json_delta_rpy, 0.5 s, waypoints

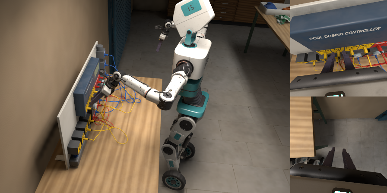R 415 -439 191, 25 2 -97, 10 -100 0, 32. L 511 557 263, 61 19 -77, 29 -96 0, 32. Base. Camera -197 1679 1274, 25 -76 -59, -93 -35 6

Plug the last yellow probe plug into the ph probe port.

{"right": {"position": {"x": -0.1, "y": 0.1, "z": 0.0}}, "left": {"position": {"x": -42.9, "y": -18.4, "z": 21.8}, "rotation": {"roll": -0.3, "pitch": 0.3, "yaw": -0.5}}, "base": {"forward": 0.1, "left": 0.1, "turn_left": 0.0}}
